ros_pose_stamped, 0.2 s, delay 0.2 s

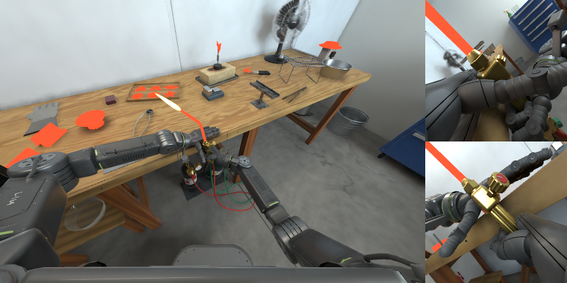R 486 67 724, -34 94 -7, 91 35 21, 0, tips 20 54 91, 17 37 54, 4 35 55, -9 31 50, -18 30 47. L 546 29 740, 24 -35 -91, -54 73 -42, 81, tips 97 8 45, 23 -120 81, 4 -129 86, -15 -122 82, -33 -103 72. Base. Head 0 49. Camera 131 -1 1239, 66 0 -75, 0 -100 0
right_pose: {position: {x: 0.4860, y: 0.0670, z: 0.7236}, orientation: {x: -0.354, y: -0.639, z: -0.448, w: 0.516}}
right_gripper: {position: 0.0000}
right_thumb: {thumb_x: 0.0198, thumb_y: 0.0544, thumb_z: 0.0910}
right_index: {index_x: 0.0171, index_y: 0.0368, index_z: 0.0539}
right_middle: {middle_x: 0.0041, middle_y: 0.0346, middle_z: 0.0547}
right_ring: {ring_x: -0.0087, ring_y: 0.0314, ring_z: 0.0496}
right_little: {little_x: -0.0177, little_y: 0.0301, little_z: 0.0470}
left_pose: {position: {x: 0.5461, y: 0.0291, z: 0.7400}, orientation: {x: -0.302, y: 0.928, z: -0.208, w: 0.062}}
left_gripper: {position: 0.0806}
left_thumb: {thumb_x: 0.0967, thumb_y: 0.0084, thumb_z: 0.0453}
left_index: {index_x: 0.0228, index_y: -0.1204, index_z: 0.0811}
left_middle: {middle_x: 0.0039, middle_y: -0.1288, middle_z: 0.0857}
left_ring: {ring_x: -0.0148, ring_y: -0.1219, ring_z: 0.0820}
left_little: {little_x: -0.0334, little_y: -0.1030, little_z: 0.0719}
base: {forward: 0.0000, left: 0.0000, turn_left: 0.000}
head: {pan: 0.001, tilt: 0.849}

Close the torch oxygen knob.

right_pose: {position: {x: 0.4854, y: 0.0689, z: 0.7171}, orientation: {x: -0.355, y: -0.638, z: -0.444, w: 0.520}}
right_thumb: {thumb_x: 0.0205, thumb_y: 0.0643, thumb_z: 0.0834}
right_index: {index_x: 0.0172, index_y: 0.0378, index_z: 0.0516}
right_middle: {middle_x: 0.0038, middle_y: 0.0353, middle_z: 0.0544}
right_ring: {ring_x: -0.0094, ring_y: 0.0347, ring_z: 0.0475}
right_little: {little_x: -0.0172, little_y: 0.0315, little_z: 0.0436}
left_pose: {position: {x: 0.5459, y: 0.0280, z: 0.7252}, orientation: {x: -0.301, y: 0.924, z: -0.227, w: 0.067}}
left_thumb: {thumb_x: 0.0967, thumb_y: 0.0083, thumb_z: 0.0453}
left_index: {index_x: 0.0227, index_y: -0.1204, index_z: 0.0811}
left_middle: {middle_x: 0.0037, middle_y: -0.1286, middle_z: 0.0857}
left_ring: {ring_x: -0.0150, ring_y: -0.1227, ring_z: 0.0808}
left_little: {little_x: -0.0334, little_y: -0.1024, little_z: 0.0724}
